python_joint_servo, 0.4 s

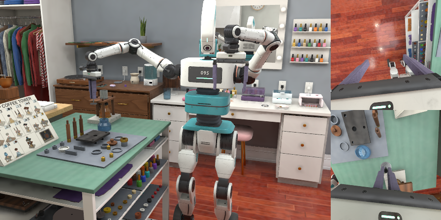R joints 12 123 -42 72 130 -77 -18, 260 -705 220, 1 -1 -100, -35 -94 0, 13. L joints 138 25 -123 71 -47 97 -144, 497 195 375, 0 0 -100, 0 -100 0, 128. Torso joints 391. Base. Camera 1993 392 654, -91 -32 -25, -33 94 0
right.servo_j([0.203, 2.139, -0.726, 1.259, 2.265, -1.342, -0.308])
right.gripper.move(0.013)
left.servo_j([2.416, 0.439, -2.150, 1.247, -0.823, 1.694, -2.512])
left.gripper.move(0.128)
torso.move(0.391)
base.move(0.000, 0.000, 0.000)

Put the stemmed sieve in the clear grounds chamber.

right.servo_j([0.412, 2.283, -0.926, 1.244, 2.306, -1.463, -0.483])
right.gripper.move(0.009)
left.servo_j([2.418, 0.437, -2.150, 1.245, -0.823, 1.696, -2.513])
torso.move(0.390)
